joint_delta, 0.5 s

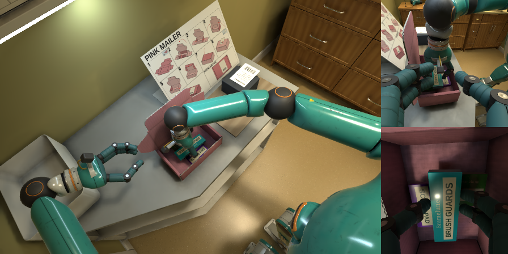R joints 110 16 -65 55 78 -94 60, 572 77 51, 0 0 -100, 100 0 0, 39, tips 0 -28 145, 12 29 147, -12 28 146. L joints 91 62 -40 49 142 -103 9, 587 233 241, -20 -91 -36, -98 21 3, 29, tips 0 23 145, 12 -23 146, -12 -22 147. Torso joints 387. Base. Camera 291 210 792, 40 -25 -88, -68 -73 -10

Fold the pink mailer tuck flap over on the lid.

R563515514496543451502507t500496500i500503500m500503500 L502500500500500500501500t500500500i500501500m500500500 T499 B500500500
